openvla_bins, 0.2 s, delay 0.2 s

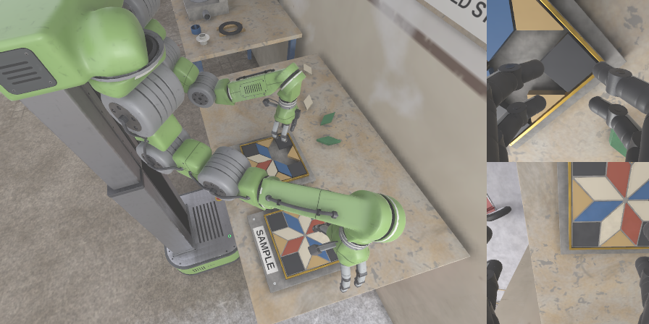R 228 228 643, 6 55 83, -29 -79 54, 126, tips 18 -74 147, 18 74 147, -18 74 147, -18 -74 147. L 158 -115 1001, 7 55 83, 51 -74 45, 41, tips 18 29 146, 18 -29 147, -18 -28 146, -18 29 147. Base. Camera 867, -6 -55 -83

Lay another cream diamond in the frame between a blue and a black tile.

127 128 127 128 129 128 255 128 128 128 128 128 128 128 128 128 128 128 128 127 128 128 129 127 128 83 128 128 128 128 128 128 128 128 128 128 128 128 151 138 128
